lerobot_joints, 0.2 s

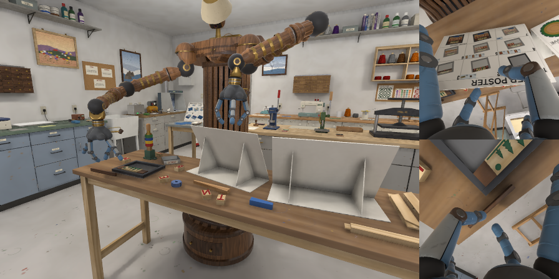R joints 49 71 -98 77 72 -78 29, 753 -357 891, 0 0 -100, 100 4 0, 25, tips 0 -22 179, 146 0 158, 0 22 179, -146 0 158. L joints 70 109 -107 137 91 -60 -2, 483 292 1103, 3 -7 -100, -41 91 -7, 62, tips 0 41 179, 143 0 160, 0 -41 179, -145 0 159. Torso joints 449. Base. Camera 1493 707 1236, -87 -46 -20, -47 88 0
{"right_j1.pos": 49.3, "right_j2.pos": 70.6, "right_j3.pos": -98.2, "right_j4.pos": 77.4, "right_j5.pos": 72.5, "right_j6.pos": -78.0, "right_j7.pos": 29.0, "right_grip.pos": 13, "right_thumb_x.pos": 0.0, "right_thumb_y.pos": -22.0, "right_thumb_z.pos": 178.7, "right_index_x.pos": 145.8, "right_index_y.pos": 0.0, "right_index_z.pos": 157.7, "right_middle_x.pos": -0.3, "right_middle_y.pos": 22.2, "right_middle_z.pos": 178.9, "right_ring_x.pos": -145.8, "right_ring_y.pos": 0.0, "right_ring_z.pos": 157.6, "left_j1.pos": 69.5, "left_j2.pos": 109.4, "left_j3.pos": -107.0, "left_j4.pos": 136.6, "left_j5.pos": 91.4, "left_j6.pos": -60.2, "left_j7.pos": -1.7, "left_grip.pos": 32, "left_thumb_x.pos": 0.0, "left_thumb_y.pos": 40.9, "left_thumb_z.pos": 178.9, "left_index_x.pos": 143.3, "left_index_y.pos": 0.0, "left_index_z.pos": 160.0, "left_middle_x.pos": 0.1, "left_middle_y.pos": -41.2, "left_middle_z.pos": 178.8, "left_ring_x.pos": -144.6, "left_ring_y.pos": 0.0, "left_ring_z.pos": 158.9, "t1.pos": 449.1, "forward.pos": 0.0, "left.pos": 0.0, "turn_left.pos": 0.0}

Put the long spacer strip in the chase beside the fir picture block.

{"right_j1.pos": 49.2, "right_j2.pos": 70.5, "right_j3.pos": -98.3, "right_j4.pos": 77.1, "right_j5.pos": 72.4, "right_j6.pos": -77.8, "right_j7.pos": 28.9, "right_grip.pos": 13, "right_thumb_x.pos": 0.0, "right_thumb_y.pos": -22.0, "right_thumb_z.pos": 178.7, "right_index_x.pos": 145.8, "right_index_y.pos": 0.0, "right_index_z.pos": 157.6, "right_middle_x.pos": -0.3, "right_middle_y.pos": 22.4, "right_middle_z.pos": 178.7, "right_ring_x.pos": -145.8, "right_ring_y.pos": 0.0, "right_ring_z.pos": 157.5, "left_j1.pos": 75.4, "left_j2.pos": 107.3, "left_j3.pos": -106.1, "left_j4.pos": 137.1, "left_j5.pos": 91.1, "left_j6.pos": -62.8, "left_j7.pos": -10.1, "left_grip.pos": 32, "left_thumb_x.pos": 0.0, "left_thumb_y.pos": 41.0, "left_thumb_z.pos": 178.6, "left_index_x.pos": 147.2, "left_index_y.pos": 0.0, "left_index_z.pos": 156.1, "left_middle_x.pos": 0.1, "left_middle_y.pos": -41.5, "left_middle_z.pos": 178.7, "left_ring_x.pos": -146.5, "left_ring_y.pos": 0.0, "left_ring_z.pos": 157.3, "t1.pos": 450.5, "forward.pos": -0.2, "left.pos": 0.2, "turn_left.pos": 0.0}
